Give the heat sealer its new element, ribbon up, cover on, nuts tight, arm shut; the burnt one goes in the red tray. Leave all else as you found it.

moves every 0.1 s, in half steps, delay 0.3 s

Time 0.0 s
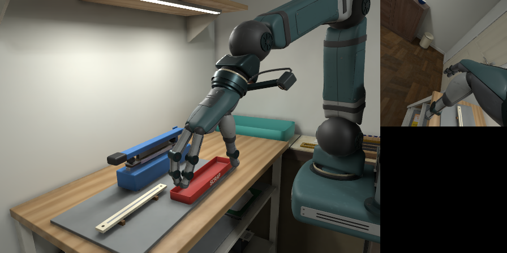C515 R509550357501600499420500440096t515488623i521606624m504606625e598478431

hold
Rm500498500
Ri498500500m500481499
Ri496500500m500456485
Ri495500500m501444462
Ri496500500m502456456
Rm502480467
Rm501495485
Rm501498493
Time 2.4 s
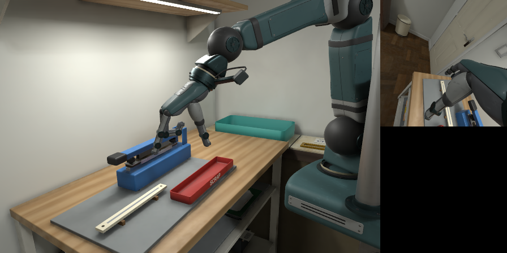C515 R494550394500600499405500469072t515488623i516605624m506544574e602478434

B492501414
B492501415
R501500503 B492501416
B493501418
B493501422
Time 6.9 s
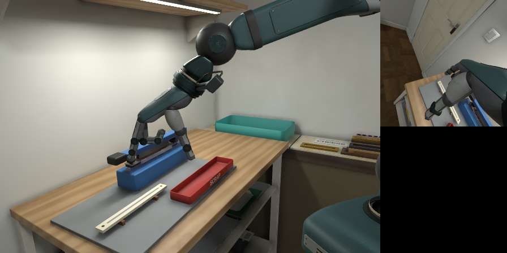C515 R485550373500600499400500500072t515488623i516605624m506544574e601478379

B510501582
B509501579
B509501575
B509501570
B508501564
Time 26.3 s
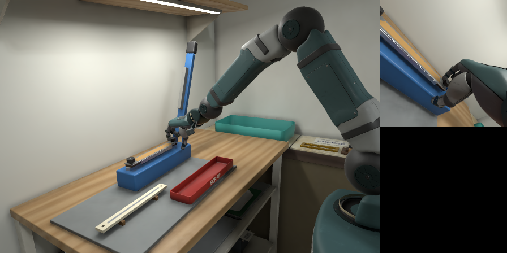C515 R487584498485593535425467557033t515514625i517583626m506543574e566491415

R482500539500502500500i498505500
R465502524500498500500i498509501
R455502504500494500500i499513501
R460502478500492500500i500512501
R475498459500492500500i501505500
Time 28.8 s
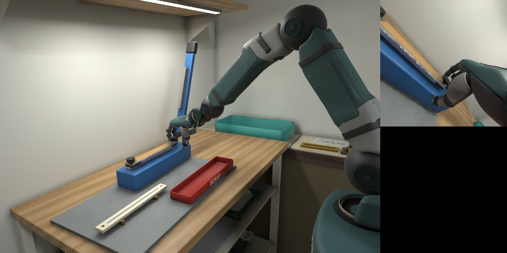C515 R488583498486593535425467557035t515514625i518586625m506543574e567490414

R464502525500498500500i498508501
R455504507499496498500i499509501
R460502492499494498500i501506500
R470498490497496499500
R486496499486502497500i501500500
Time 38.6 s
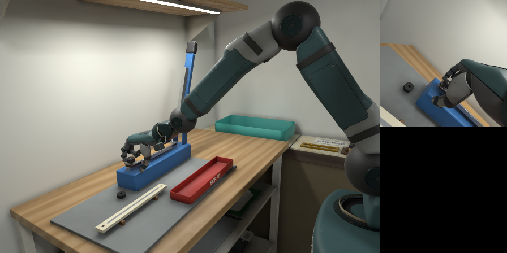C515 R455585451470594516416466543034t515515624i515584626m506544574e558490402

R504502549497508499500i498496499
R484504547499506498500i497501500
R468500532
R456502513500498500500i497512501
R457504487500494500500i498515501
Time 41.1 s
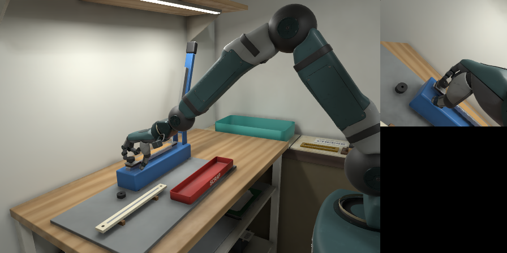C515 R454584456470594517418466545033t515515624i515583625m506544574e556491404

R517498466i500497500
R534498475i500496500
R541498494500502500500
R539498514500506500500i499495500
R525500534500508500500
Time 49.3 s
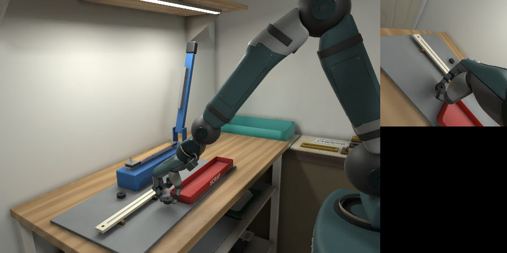C515 R482601423500600500407500537010t515529624i516565625m507545563e566484394

Rt500495500i500505500
Rt500493500i500507500m500499505
Rm500498507
Rm500498508
R500494500m500500506
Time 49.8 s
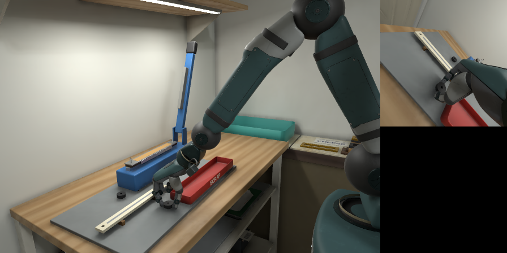C515 R483604423500600500407500537015t515526624i515568625m507545563e564485394

R500480500m500501505
R500468500
R500464500
R500470500
R500484500
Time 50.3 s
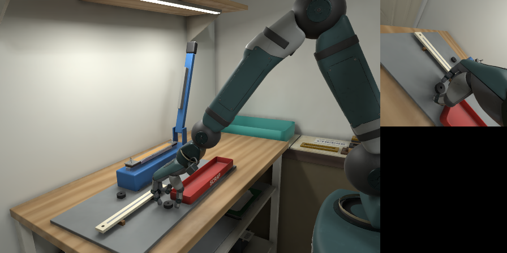C515 R483602423500600500407500537023t515520624i515573625m507543572e566484394

hold
R500500500
hold
Ri500501501
Rt500495502i501507502m499500507
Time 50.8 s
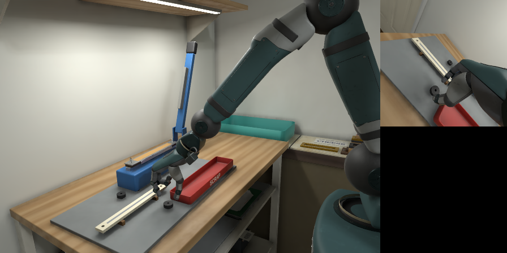C515 R483596423500600500407500537023t515520624i515573625m507544574e570483392

Rt500484502i503517502m498504526
Rt500474500i505523500m498528545
Rt501473498i505524498m501553543
Ri503516497m503554528
Rt500490498i503509498m500539508
Ri503503499m500519500
hold
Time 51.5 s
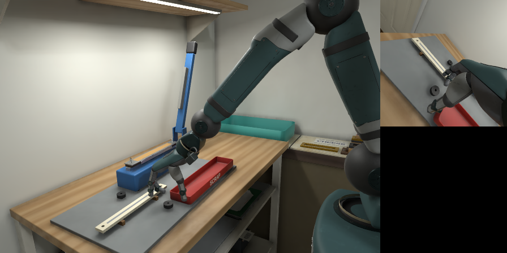C515 R483597423500600500407500537080t515494624i521601626m506577623e570483392

Rm500504499
R499496506501502502500t500508501i500489501m500492499
R494486525504504507500t500512501i500484501m500489500
R489474547507506512500t500515501i500486501m500488500
R484462569512508519500t500513500i500488500m500487500
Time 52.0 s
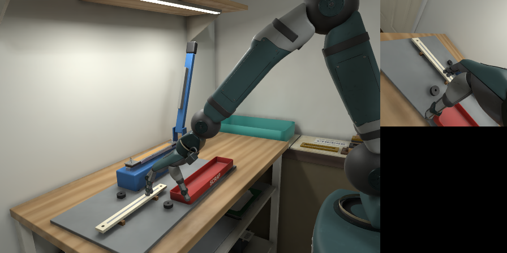C515 R483596423500600500407500537096t515488623i524605624m506606625e570483392

R479454584515510521500t500513500i500488500m500488500
R478450594517510520500t500513500i500489500m500488500
R477454596514510515500t500502500i500501500m500499500
R475460600511510507500t500506500i500499500m500497500
R472468604505510497500t500503500i500497500m500495500
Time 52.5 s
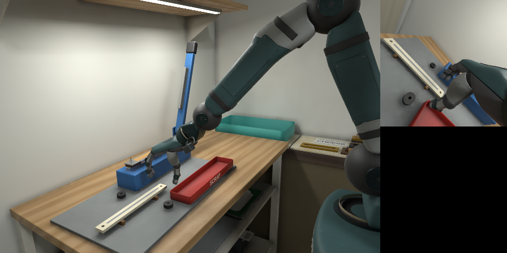C515 R478588439487599509411484542061t515508624i524583625m506586625e571483394

R472476607500508488500i500495500m500495500
R470484608495508480500t500503500m500495500
R468488609490506476500t500505500i500498500
R472494599488506477500t500500501i500499500m500499500
R482508570492504484500t500501500m500499500
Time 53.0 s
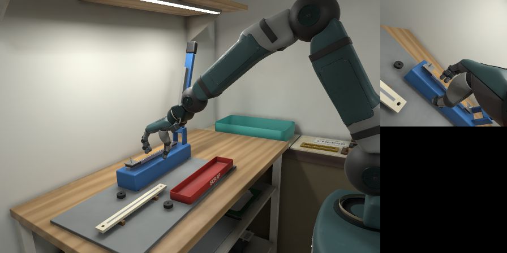C515 R470579465489598515414483548049t515515624i524578626m506579625e566486402

R491516539498502492500t500499500
R498512515
R500504504500500500500
hold
hold
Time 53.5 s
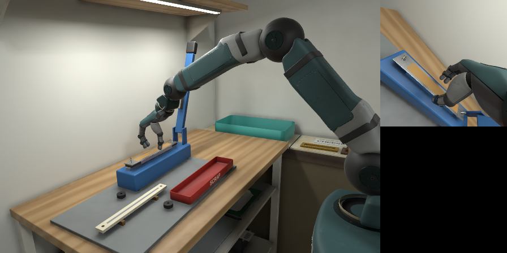C515 R466580482505600508415500552045t515517625i524577626m506577625e555496415

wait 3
R500510500
R500522500
R498526501
R500524500t500506500i500494500m500494500
R500514500t500503500i500498500m500498500
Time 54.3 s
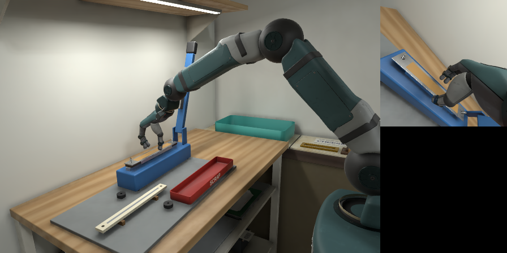C515 R466581483505600508415500552045t515517625i524577626m506577625e554497415

R500506500t501514498i499493499m500494499
Rt500504500i500494500m500495500
Rt500499500i500495500
Rt500502500i500499500m500499500
Rt501516496i499495498m500495498
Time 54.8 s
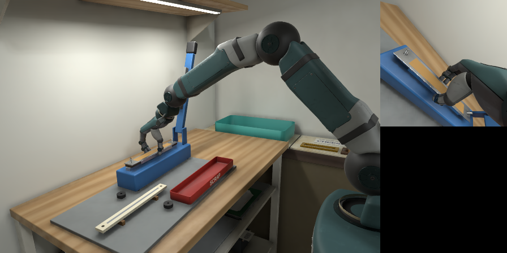C515 R466586483505600508415500552037t515521624i524573625m506574625e553498416

Rt503529491i499490497m500491496
Rt503532489i499486496m500487495
hold
R500498500t503531489i498484496m499485495
R500486500
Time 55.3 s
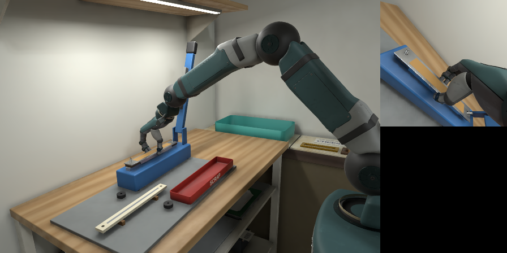C515 R466586483505600508415500552031t515524624i523570625m506570625e553498416

R500472500
R500466500
R500470500
R500482500
hold
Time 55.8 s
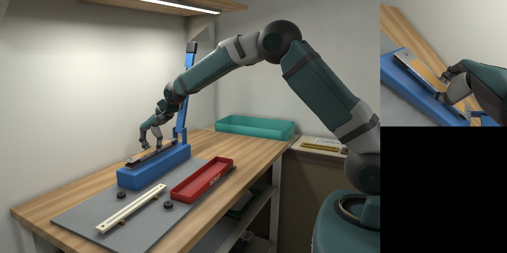C515 R466582483505600508415500552030t515525624i523570625m506570625e554497416

hold
hold
R487490482500496500500t502526492i499487497m500488496
R470480460500492500500t502523493i499488497m500489496
R456468436500488500500t502521494i499489497m500490497
R446462420500484500500t502519495i499490498m499491497
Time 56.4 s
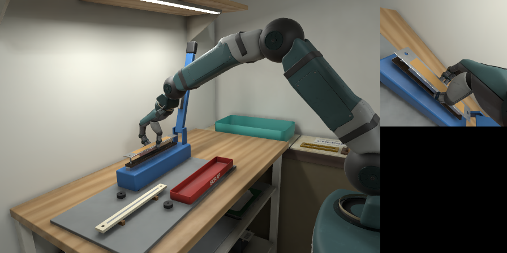C515 R466579483505600508415500552030t516525624i523570625m506570625e555497415

R441460412500482500500t502518495i499491498m499492497
R437460409500482500500t502517495
R437462409500482500500t501517496i499492498m500493498
R436464408500482500500t501516496
R435480406500482500500
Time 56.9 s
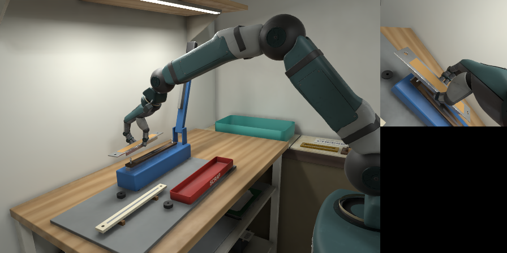C515 R454571467504600509409500542030t516525624i523570625m506570625e553495409

R435502406500482500500
R439534413500484500500
R447560422500486500500
R458584436500488500500
R467596450501490502500
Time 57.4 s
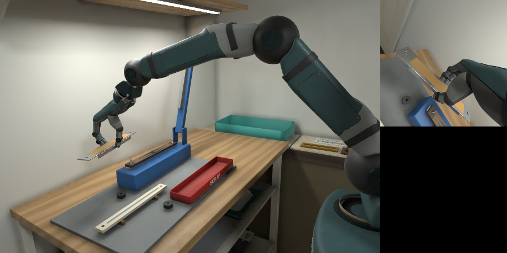C515 R438565443503600509403500526031t516524624i523570625m506570625e546497402

R471602457499492503500
R473598460498494501500
R480584468500496500500
R487564480500496500500
R495546491
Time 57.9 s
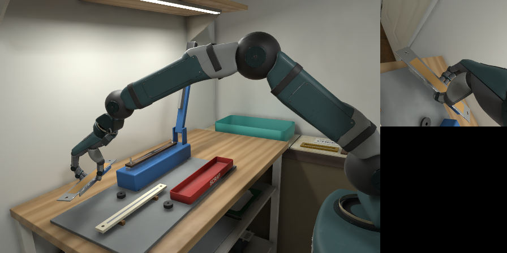C515 R427586428501600509401500516031t516524624i523570625m506570625e536505399

R498534497t500511498i500494499m500495499
R499520498t500504500i500498500m500498500
R502508499t500499500i500501500m500501500
R502502499t500497500i500503500m500503500
Rt500496500i500505500m500505500
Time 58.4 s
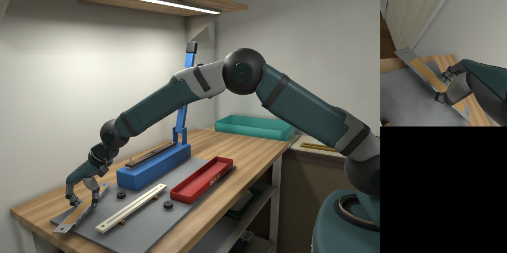C515 R424603424502600509401500513031t516524624i523570625m507570625e530512399

Rt500493500i500507500m500507500
Rt500495500i500508500m500504500
Ri500508500
R499494503t500503500i500501500m500499500
R500476504501500502500t500509499i500496500m500497499
